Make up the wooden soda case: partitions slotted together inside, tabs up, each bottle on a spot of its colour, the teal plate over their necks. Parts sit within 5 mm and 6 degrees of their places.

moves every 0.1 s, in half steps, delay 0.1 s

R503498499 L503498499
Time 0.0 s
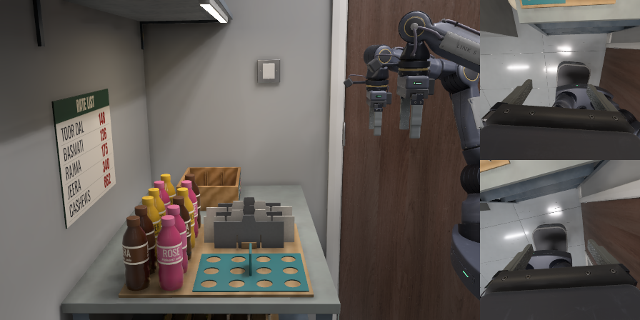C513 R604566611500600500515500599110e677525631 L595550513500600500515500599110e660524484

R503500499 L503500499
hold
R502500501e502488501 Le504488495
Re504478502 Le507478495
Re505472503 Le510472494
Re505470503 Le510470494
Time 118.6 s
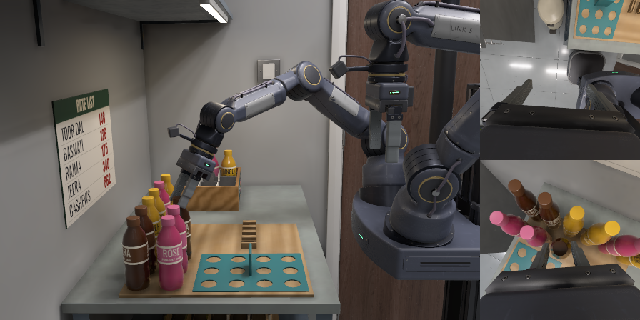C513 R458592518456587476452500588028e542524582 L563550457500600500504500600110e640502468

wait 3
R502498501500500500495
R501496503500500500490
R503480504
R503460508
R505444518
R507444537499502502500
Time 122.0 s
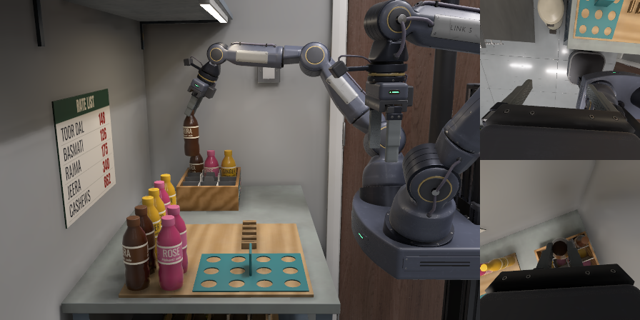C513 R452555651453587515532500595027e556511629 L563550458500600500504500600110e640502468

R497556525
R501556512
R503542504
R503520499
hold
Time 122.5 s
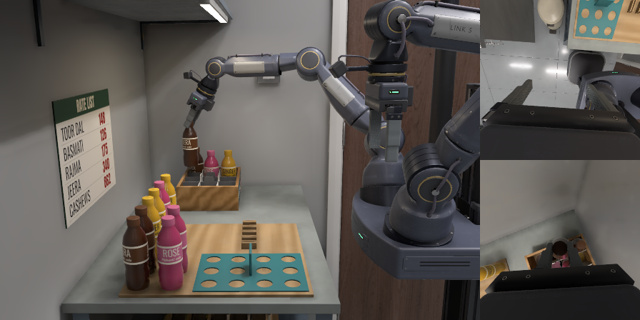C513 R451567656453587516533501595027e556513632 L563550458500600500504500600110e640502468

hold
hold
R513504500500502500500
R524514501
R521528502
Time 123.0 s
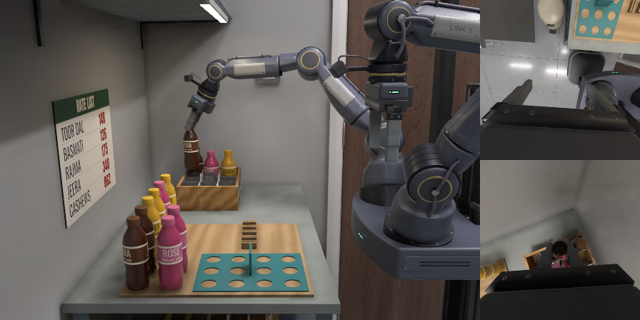C513 R453569656453587516533500594027e558512632 L563550458500600500504500600110e640502468

R511540501
R503558499e493512510
R501568498e490516511
R503568499
R504560500
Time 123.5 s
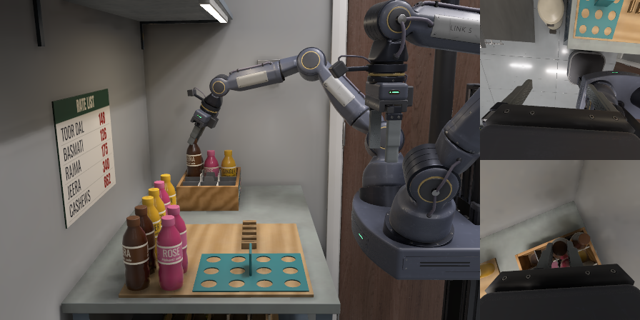C513 R454584656453587516533500594027e556514634 L563550458500600500504500600110e640502468

R504546500
R503534499500500500518
R502516501
hold
hold
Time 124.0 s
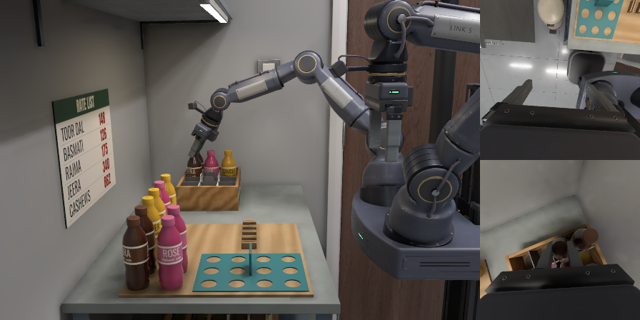C513 R454592656453587516534500594029e555516634 L563550458500600500504500600110e640502468

R503498499
hold
hold
hold
R503474499
R502448496
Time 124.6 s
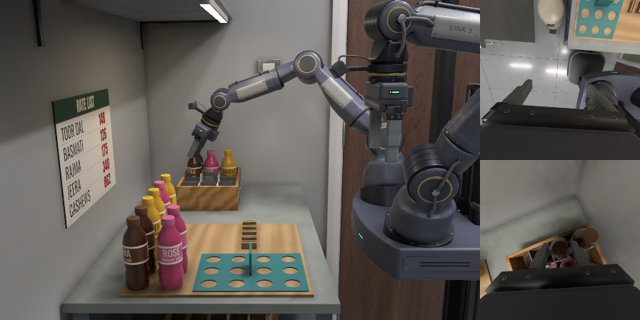C513 R454592656453587516534500594045e555515634 L563550458500600500504500600110e640502468

R500434482
R497442465500498500500
R492460436500494500500
R488476412501488503500
R487490391501482503500
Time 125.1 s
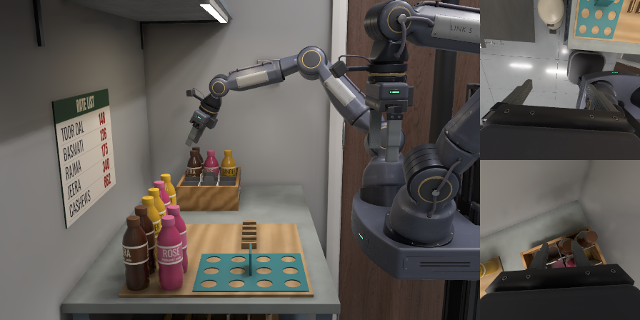C513 R453579647452587515531500595045e557511629 L563550458500600500504500600110e640502468

R486494384501476503500
R486496379500474504500
R485496381502474505500
R485496381502476505500
R485496381500476504500
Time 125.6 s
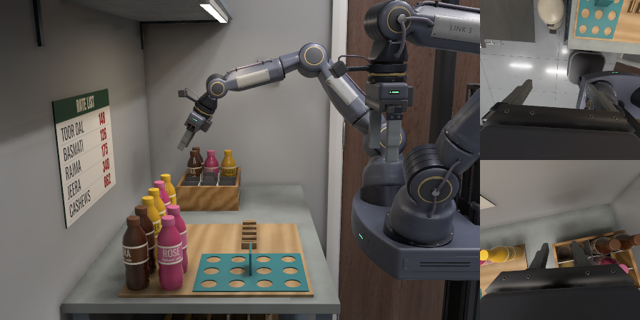C513 R448578617447585506511500599045e554510620 L563550458500600500504500600110e640502468

R487496378498474504500
R486496384500474504500
R486496384499476506500
R487498386497478505500
R489504401498484504500
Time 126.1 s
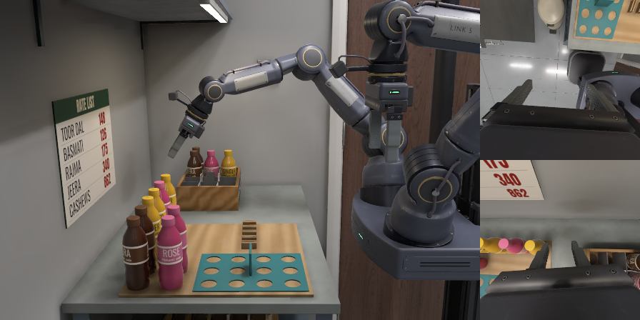C513 R444578586444583494489500599045e549513611 L563550457500600500504500600110e640502468

R491516424499490502500
R495526455
R500532478
R501522494
hold
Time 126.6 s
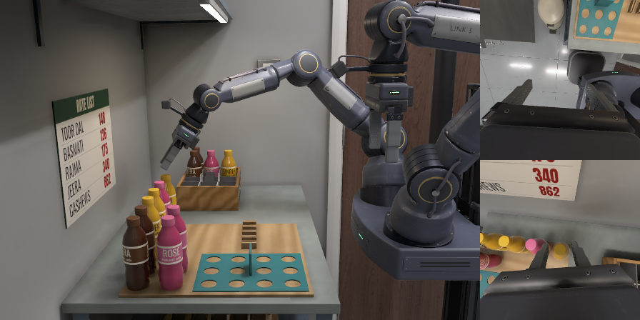C513 R442583572444582490483500599045e546516605 L563550457500600500504500600110e640502468

hold
hold
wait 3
R503498504
hold
hold
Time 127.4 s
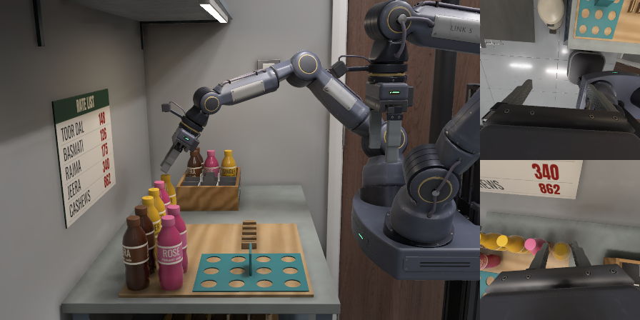C513 R441584572444582490483500599045e546516605 L563550457500600500504500600110e640502468

hold
R504518502
R503536504
R503544504e487516505
R501534503
R502520501
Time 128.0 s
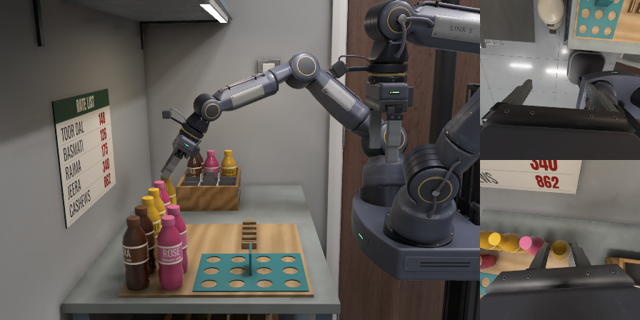C513 R442591572444582490483500598045e544518606 L563550457500600500504500600110e640502468

hold
hold
R502498501500500500478
hold
hold
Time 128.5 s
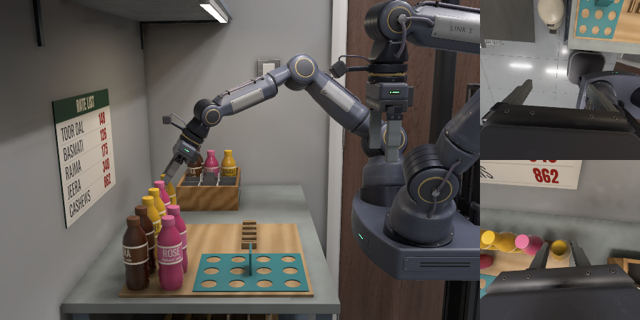C513 R441593572444582490483500599043e543519606 L563550457500600500504500600110e640502468

hold
hold
hold
hold
R504498502500500500495
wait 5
R503478504500500500490
R503456508
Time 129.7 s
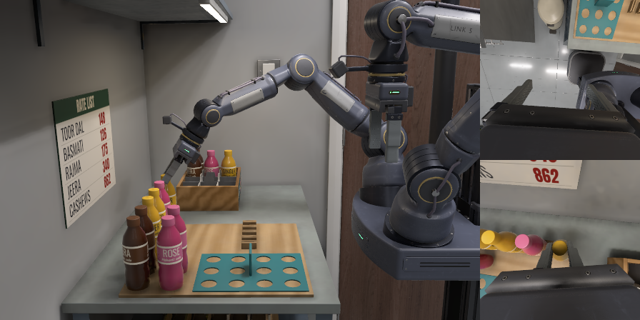C513 R442592572444582490483500599027e544518606 L563550457500600500504500600110e640502468

R505438518
R511436532499502502500
R519440561499506502500
R526442588500510500500
R529446604500516500500
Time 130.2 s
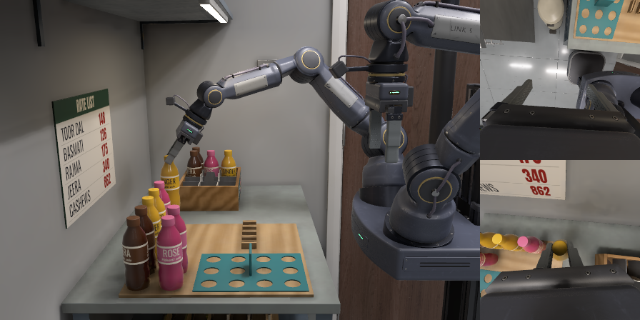C513 R445577584443582492486500599027e551511612 L563550457500600500504500600110e640502468

R530446606500522500500
R531446604500524500500
R530444606500524500500
R531448604500522500500
R531446604502522501500
